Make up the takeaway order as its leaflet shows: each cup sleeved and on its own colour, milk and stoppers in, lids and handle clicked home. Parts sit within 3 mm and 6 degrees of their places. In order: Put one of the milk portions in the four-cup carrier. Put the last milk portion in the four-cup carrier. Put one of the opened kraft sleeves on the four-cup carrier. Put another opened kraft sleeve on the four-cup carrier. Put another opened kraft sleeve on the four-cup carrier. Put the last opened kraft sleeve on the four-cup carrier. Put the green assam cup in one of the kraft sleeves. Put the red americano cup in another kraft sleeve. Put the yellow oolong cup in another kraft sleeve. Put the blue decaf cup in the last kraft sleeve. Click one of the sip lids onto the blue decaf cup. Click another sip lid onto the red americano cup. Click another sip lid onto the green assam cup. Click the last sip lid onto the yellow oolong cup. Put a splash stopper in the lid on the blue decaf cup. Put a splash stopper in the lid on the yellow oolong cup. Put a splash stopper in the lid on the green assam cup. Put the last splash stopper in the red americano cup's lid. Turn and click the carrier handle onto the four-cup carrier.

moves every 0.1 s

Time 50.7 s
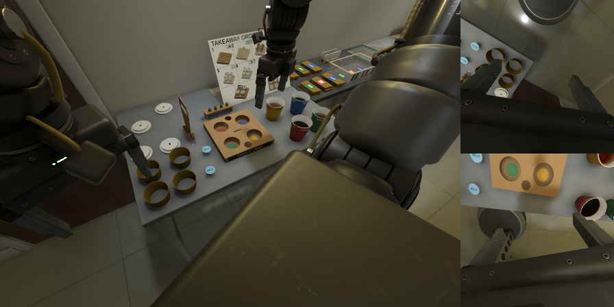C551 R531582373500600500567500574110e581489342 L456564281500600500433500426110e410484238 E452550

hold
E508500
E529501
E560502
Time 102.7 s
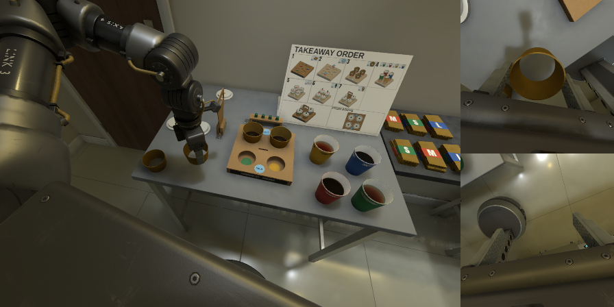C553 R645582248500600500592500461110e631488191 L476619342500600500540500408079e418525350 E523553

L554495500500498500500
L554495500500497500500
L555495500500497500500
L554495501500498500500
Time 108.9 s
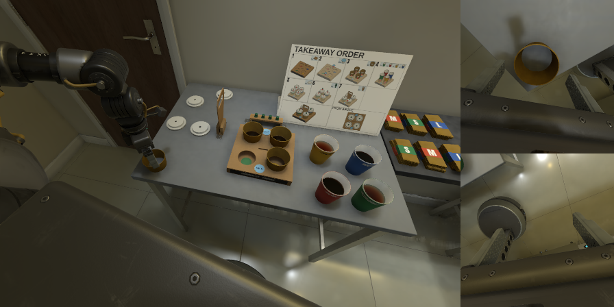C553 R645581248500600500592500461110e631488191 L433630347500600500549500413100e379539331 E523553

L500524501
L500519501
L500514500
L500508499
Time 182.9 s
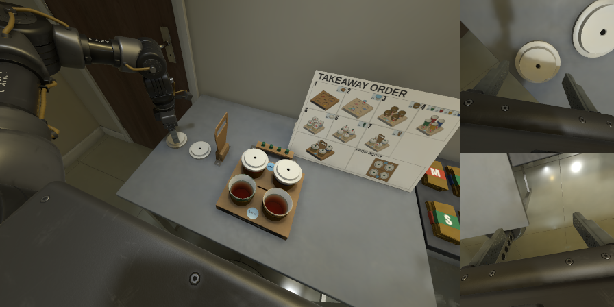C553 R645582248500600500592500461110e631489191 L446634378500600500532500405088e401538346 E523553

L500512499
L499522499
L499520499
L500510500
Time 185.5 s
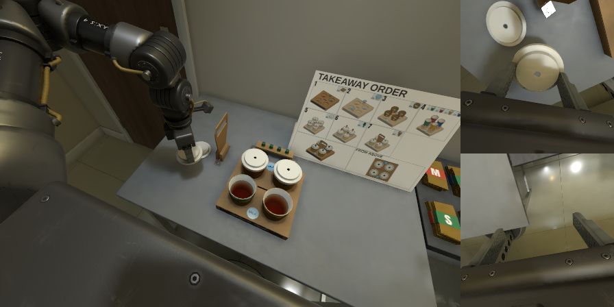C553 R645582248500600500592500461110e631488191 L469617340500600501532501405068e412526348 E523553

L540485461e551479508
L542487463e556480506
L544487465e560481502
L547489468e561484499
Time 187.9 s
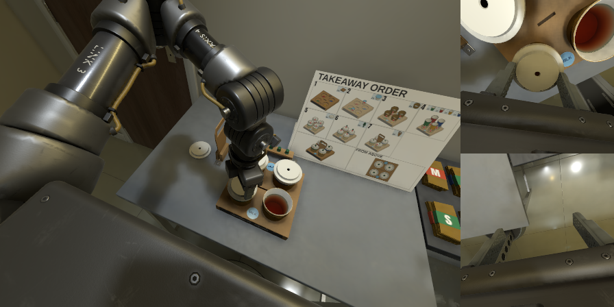C553 R645582248500600500592500461110e631489191 L509619313500600500532500405068e468523349 E523553

L500496500
L500498500
L499502500
hold
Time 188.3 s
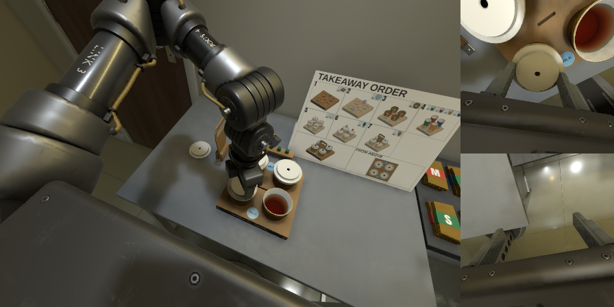C553 R645582248500600500592500461110e631489191 L509619313500600500532500405068e468523349 E523553

hold
hold
L500501500500500500520
hold
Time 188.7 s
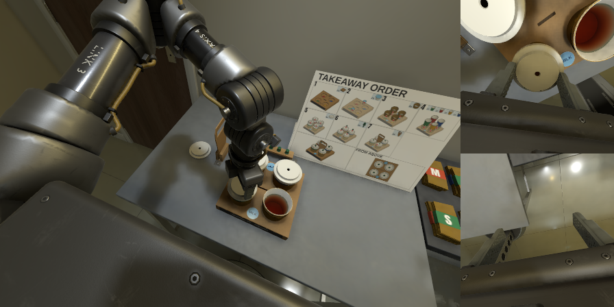C553 R645582248500600500592500461110e631489191 L509619313500600500532500405068e468523349 E523553

hold
hold
hold
hold
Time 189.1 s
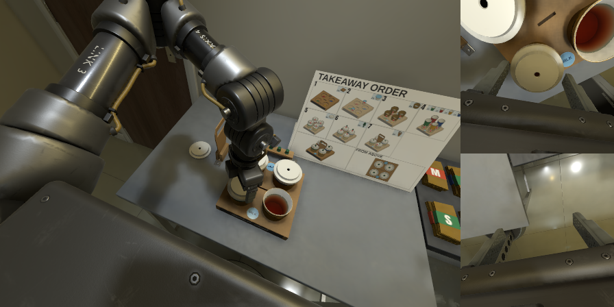C553 R645582248500600500592500461110e631489191 L509620313500600500532500405088e468523349 E523553

L498494500
L495483502e491481496
L486478507501499500500e478478499
L472480514500498500500e461483502
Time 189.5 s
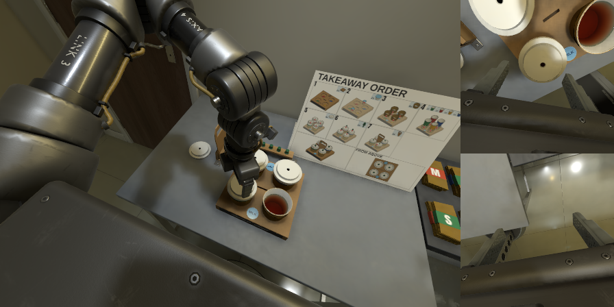C553 R645582248500600500592500461110e631489191 L505613315500600501533501406088e463518348 E523553

L461485522500498500500
L456492528500497500500
L457497533500497500500
L461499537500497500500
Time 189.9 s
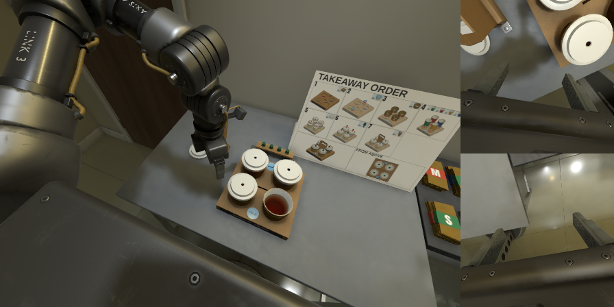C553 R645582248500600500592500461110e632489191 L488610327501600500537500407088e439516350 E523553

L466501541500497501500
L469504545500497501500e456509496
L474506548500497500500e466509495
L480507550501497500500
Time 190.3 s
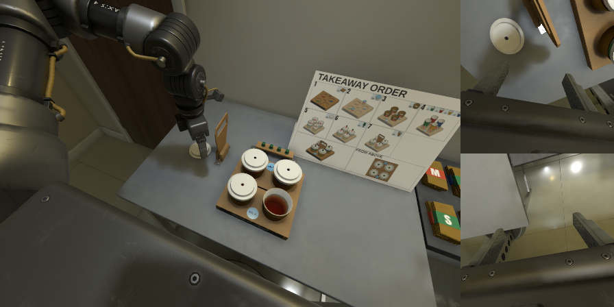C553 R645582248500600500592500461110e632489191 L475612347500600499541499409088e419520349 E523553

L486514548501497500500
L491526542501497500500
L495536531
L498541518
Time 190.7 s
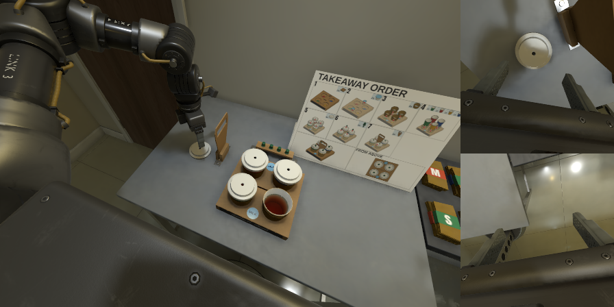C553 R645582248500600500592500461110e631489191 L471623362500600500544500410088e416529350 E523553

L500538509
L501529504e508516505
L501517501501499500500
hold
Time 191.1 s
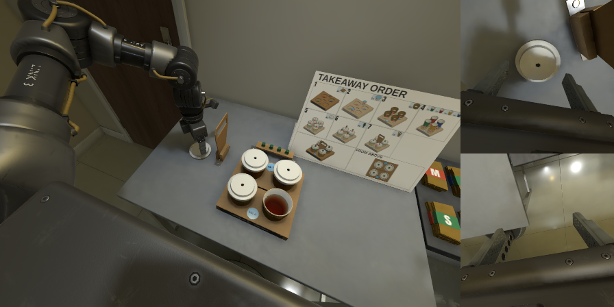C553 R645582248500600500592500461110e632489191 L471634364500600500545500410088e418536352 E523553

hold
L501500500
hold
L500507500
L500517499
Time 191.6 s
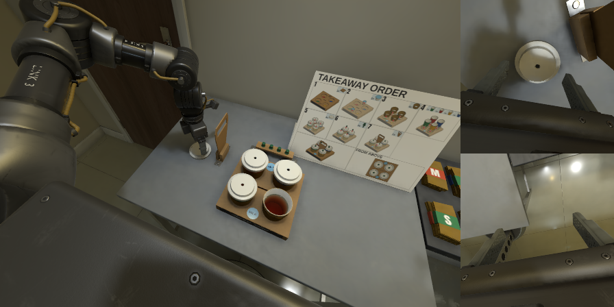C553 R645582248500600500592500461110e632489191 L471635364500600500545500411088e419537353 E523553

L500521499
L500515500
L500507501
L500502500
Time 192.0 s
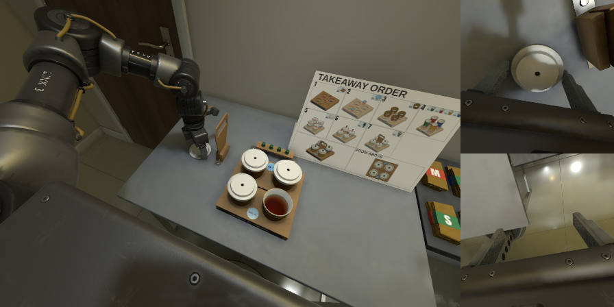C553 R645582248500600500592500461110e632489191 L471642364500600500545500411088e420541353 E523553

hold
hold
hold
L499500500500500500472
hold
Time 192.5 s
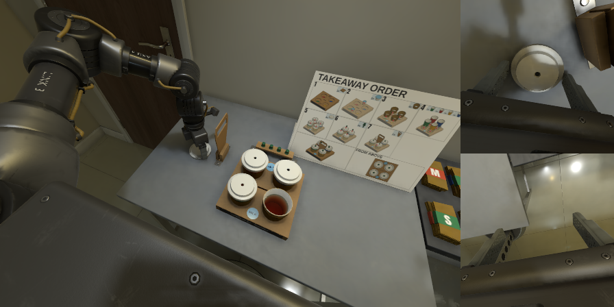C553 R645582248500600500592500461110e632489191 L471642364500600500545500411088e420542353 E523553

hold
hold
hold
hold
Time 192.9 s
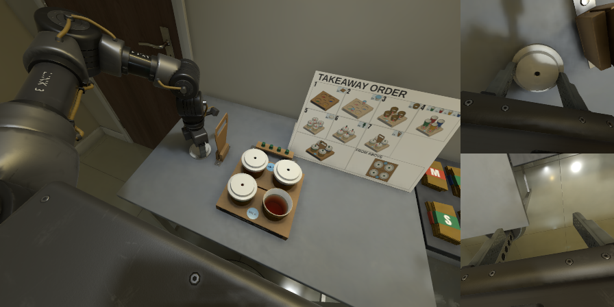C553 R645582248500600500592500461110e632489191 L471642364500600500545500410068e419542353 E523553

L500494500
L501483499
L502469498
L503458497
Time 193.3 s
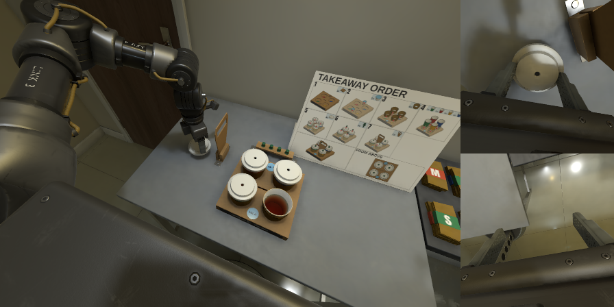C553 R645582248500600500592500461110e632489191 L472632363500600501545501411068e418537352 E523553

L504451496e497467493
L505448495499501500500e500466492
L505447494e500464490
L506447494e503458487
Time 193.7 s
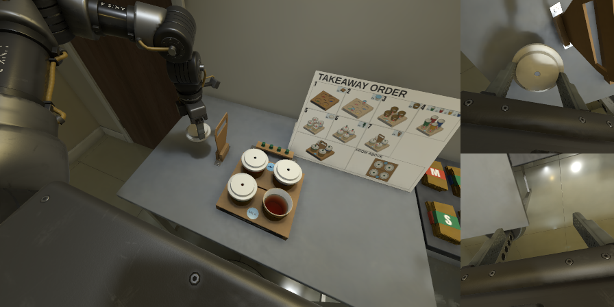C553 R645582248500600500592500461110e631489191 L474610361500600500544500410068e417523349 E523553

L509446492e506457485
L512449488500501501500e509458484
L519459480e516462486
L529475471500502500500e523473491
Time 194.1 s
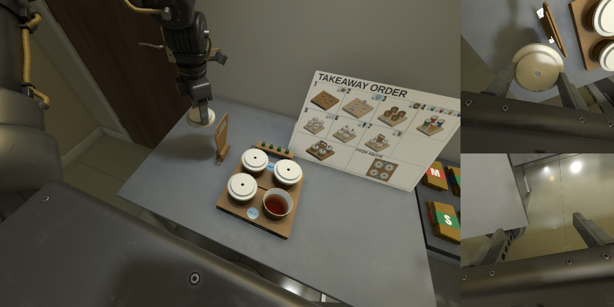C553 R645582248500600500592500461110e632489191 L480591355500600501543501410068e421505343 E523553

L536489465499503500500e530484497
L538497462499503500500e535491500
L539502462e538494502
L539505461500502499500e541496501
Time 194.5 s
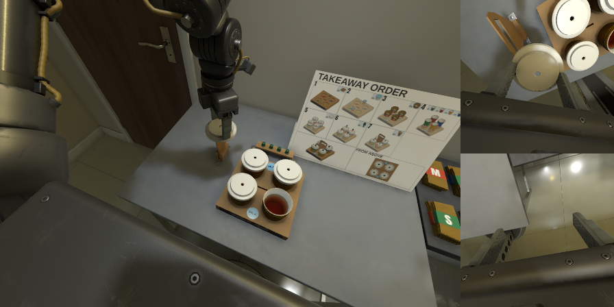C553 R645582248500600500592500461110e631489191 L496590339500600501540501408068e436500342 E523553

L538509462500503499500e544499500
L537514462
L537518463499502500500
L537519464499502500500
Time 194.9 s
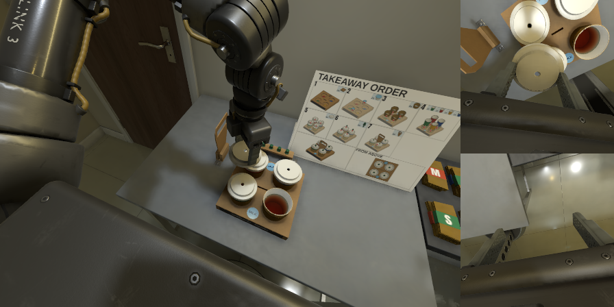C553 R645582248500600500592500461110e631488191 L512596322499600500537501407068e456501342 E523553

L536519464500502499500
L536519463500503499500e552510489
L534519465e549511487
L530520470500502500500e544514487
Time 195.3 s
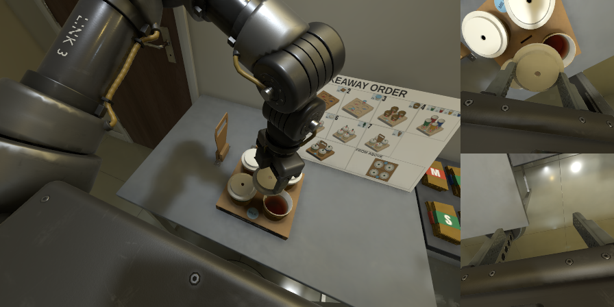C553 R645582248500600500592500461110e631488191 L527604307500600500534500406068e478505337 E523553

L524519476e535515490
L516516484500501499500e524512493
L508510492
L503505497
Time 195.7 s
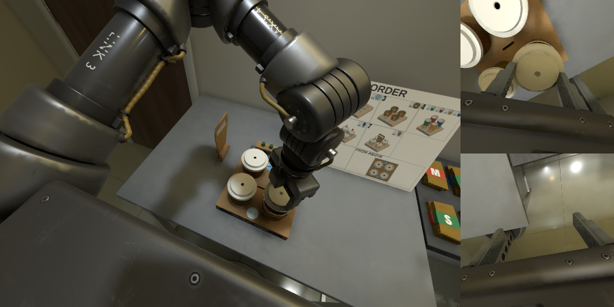C553 R645582248500600500592500461110e631489191 L533610301500600501532500405068e489511334 E523553

hold
hold
hold
L499509500
L499518500
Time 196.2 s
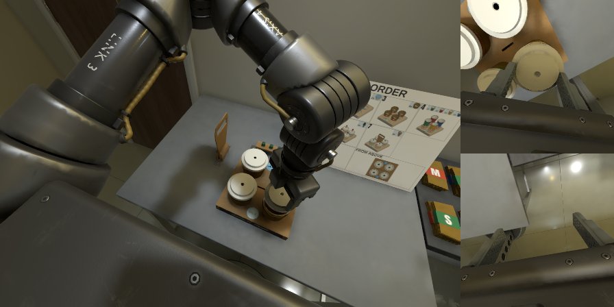C553 R645582248500600500592500461110e631489191 L533612301500600501532500405068e490512334 E523553

L499520500
L500517500
L500514500
L500511500
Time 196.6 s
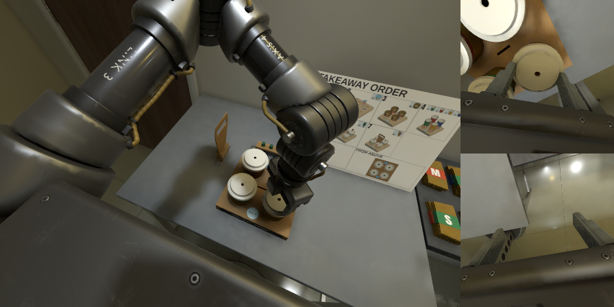C553 R645582248500600500592500461110e631489191 L533619301500600500532500405068e493518335 E523553

L499509500
hold
L500505500
L500501500
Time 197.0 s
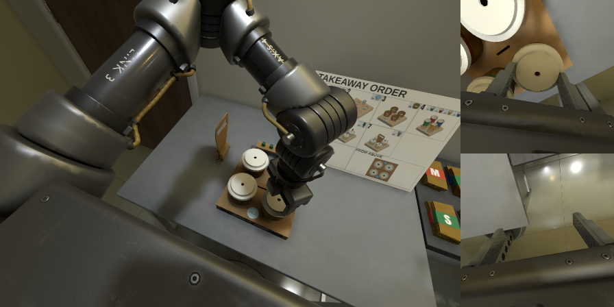C553 R645582248500600500592500461110e632489191 L533620302501600501532501405068e493518336 E523553

L499498500
L499496500
L500498500
L500501500
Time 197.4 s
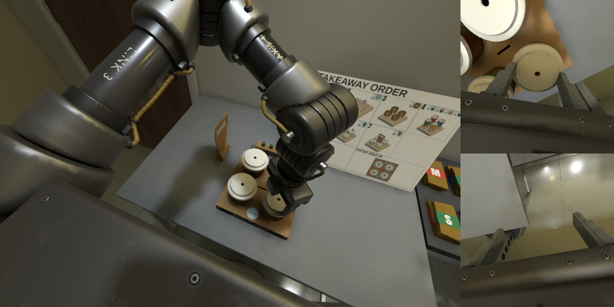C553 R645582248500600500592500461110e631488191 L533619301500600500532500405068e492518335 E523553

L500503500
hold
hold
L500501500500500500518
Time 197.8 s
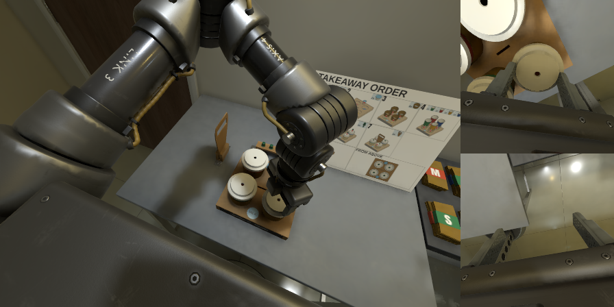C553 R645582248500600500592500461110e631489191 L533619301500600500532500405068e493518335 E523553

hold
hold
hold
hold
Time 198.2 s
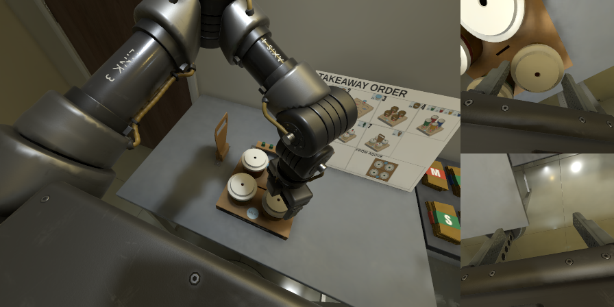C553 R645582248500600500592500461110e631489191 L533620301500600500532500405086e493519335 E523553

hold
L500494502500501500500
L502484505500502500500
L505479516500505500500
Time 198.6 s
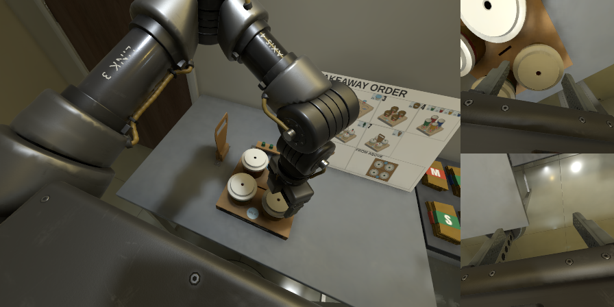C553 R645582248500600500592500461110e631489191 L533617302500600500531500405086e491516335 E523553

L510482530500511500500e487485501
L515489542499515500500e489491502
L518495548499517500500
L518499550500518500500
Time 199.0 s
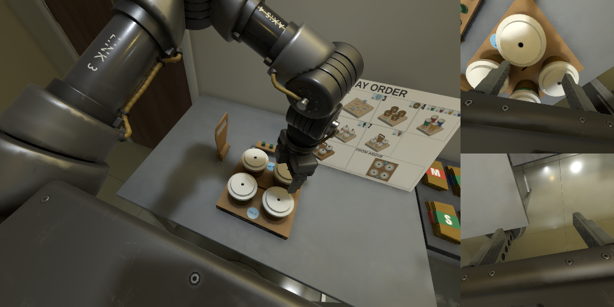C553 R645582248500600500592500461110e631488191 L539611318500600499512499401086e487512336 E523553

L517501550501519500500
L518501550501519500500
L518500549500518500500
L516504546500517500500
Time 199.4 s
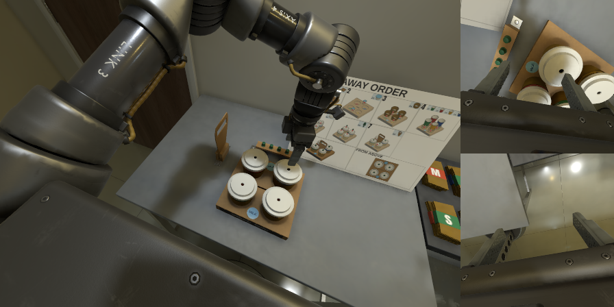C553 R645582248500600500592500461110e631488191 L547611340500600499484499401086e490515335 E523553

L514512540501515500500
L511518529501511499500
L506520516501506499500e508521503
L502515506e503516504
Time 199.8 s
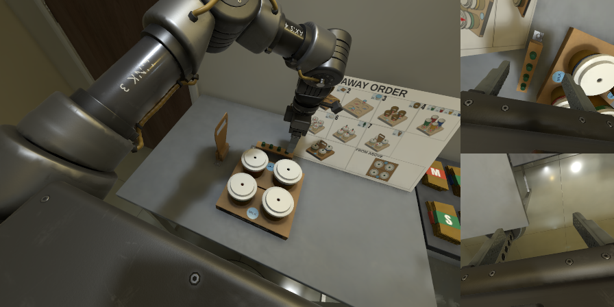C553 R645582248500600500592500461110e631488191 L552617353500600500468499405086e496522335 E523553

L500507501
hold
hold
hold
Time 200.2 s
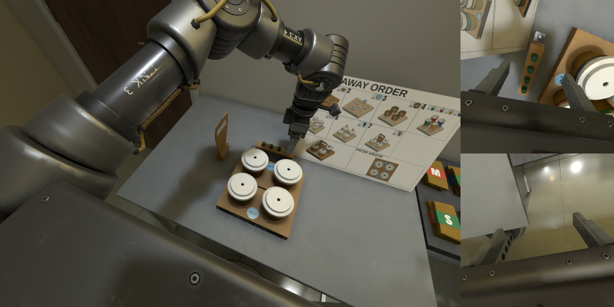C553 R645582248500600500592500461110e631488191 L552619353500600500468500405086e496524335 E523553

L500500500500500500460
L500500500500500500460
L499500500500500500460
L499500499500500500460
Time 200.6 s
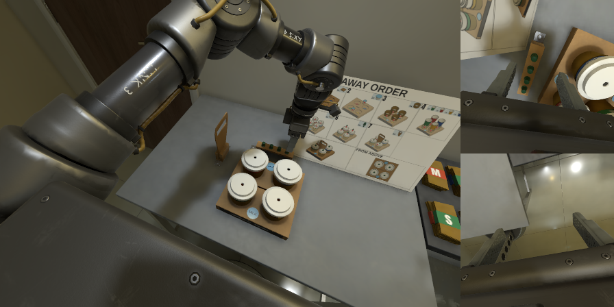C553 R645582248500600500592500461110e631488191 L552619353500600500468500405059e496524335 E523553

L500500500500500500467
L500500500
hold
hold
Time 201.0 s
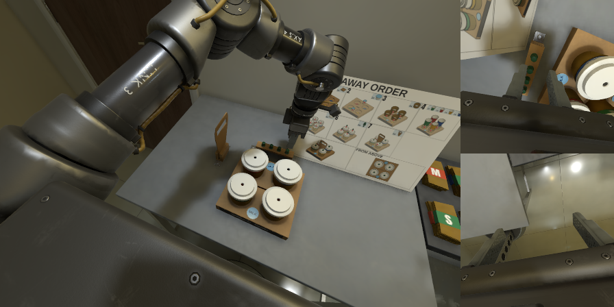C553 R645582248500600500592500461110e631488191 L552619353500600500468500405033e496524335 E523553

L501510501e503511502
L503528504e507528504
L503536504
L502530503
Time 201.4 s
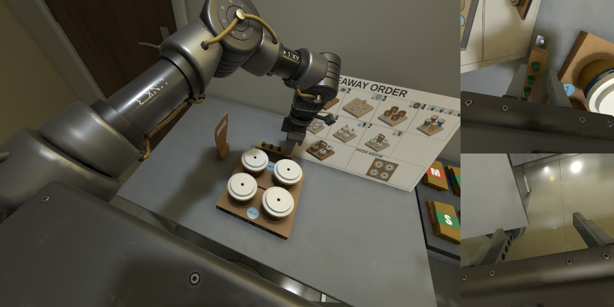C553 R645582248500600500592500461110e631488191 L553630354500600500468500405033e498532336 E523553

L500518501e501518503
L499511499e500515503
L499505500e499507502
Le499503501
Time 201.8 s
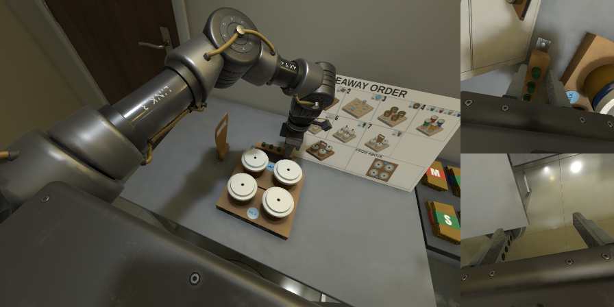C553 R645582248500600500592500461110e632489191 L553635354500600500468500405033e498538337 E523553

hold
L500500500
hold
L499500500500500500475
L500500500
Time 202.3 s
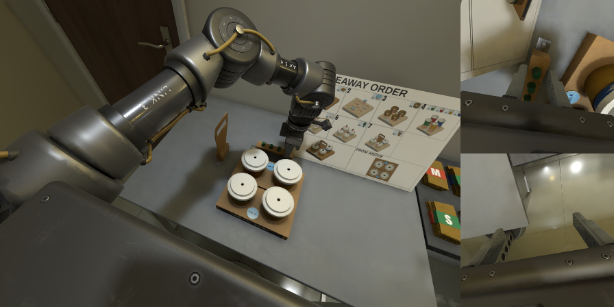C553 R645582248500600500592500461110e631488191 L553634354500600500468500405033e498538337 E523553

L500500500
hold
hold
hold
L500494500
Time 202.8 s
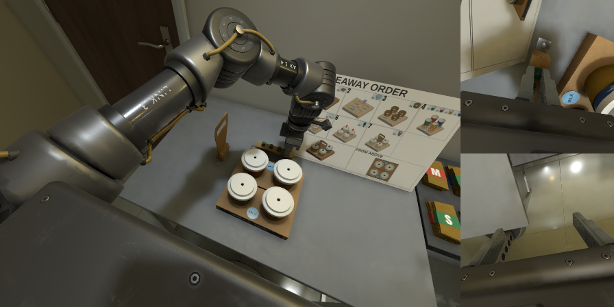C553 R645582248500600500592500461110e631488191 L553634354500600500468500405012e498538337 E523553

L500484500
L499471498
L498460494
L497455487
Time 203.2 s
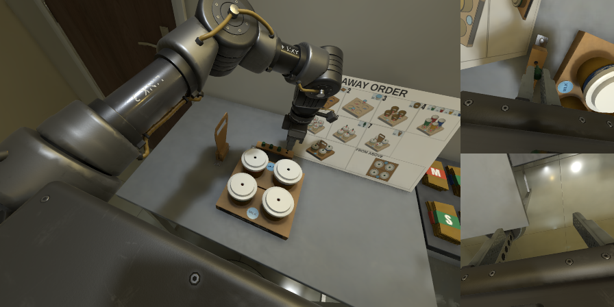C553 R645582248500600500592500461110e631488191 L552623353500600500468500405012e496530337 E523553

L494456479
L491462470
L488470461
L487481458
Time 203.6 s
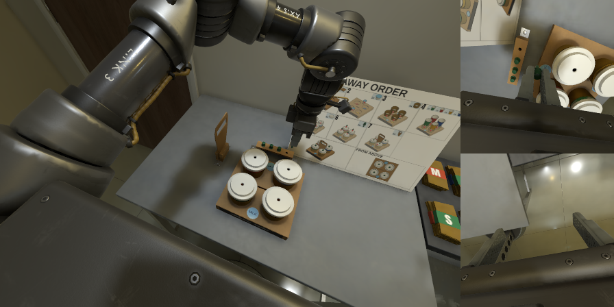C553 R645582248500600500592500461110e631488191 L549607341500600501468501405012e490517337 E523553

L488493458
L490503465
L493507474
L496506486
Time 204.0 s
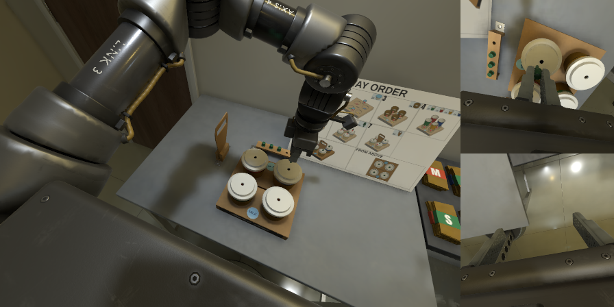C553 R645582248500600500592500461110e631488191 L545606326500600500468501405012e488516338 E523553

L498503494
hold
hold
hold
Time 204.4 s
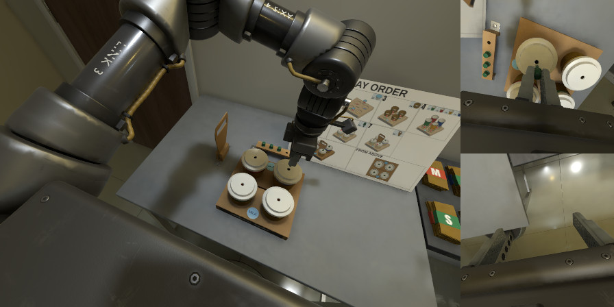C553 R645582248500600500592500461110e631488191 L544607325500600500468500405012e488516338 E523553

L500509500
L500517501
L500520501
L500518500
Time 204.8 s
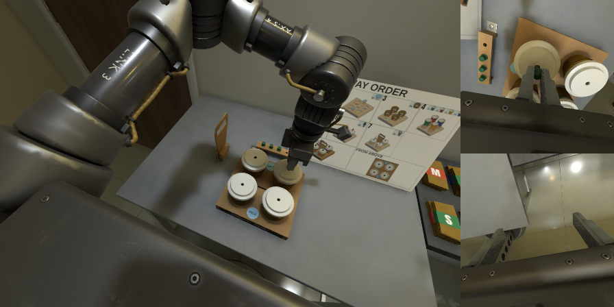C553 R645582248500600500592500461110e631488191 L544614325500600500468500405012e489520339 E523553

L500514499
L500508500
L499504500
hold
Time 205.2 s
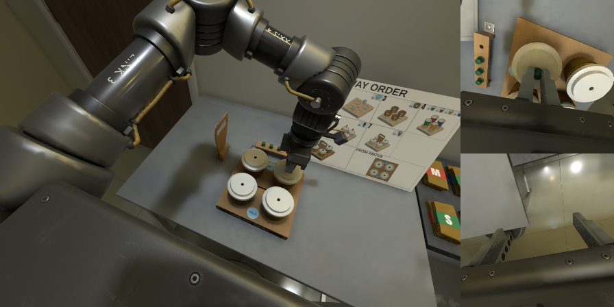C553 R645582248500600500592500461110e631488191 L544617325500600500468500405012e489523339 E523553

hold
L500501500500500500521
hold
hold
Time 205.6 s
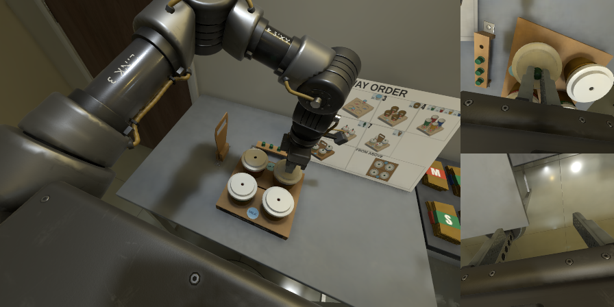C553 R645582248500600500592500461110e631488191 L544617325500600500468500405019e489523339 E523553

hold
hold
hold
L499498500
L499490501
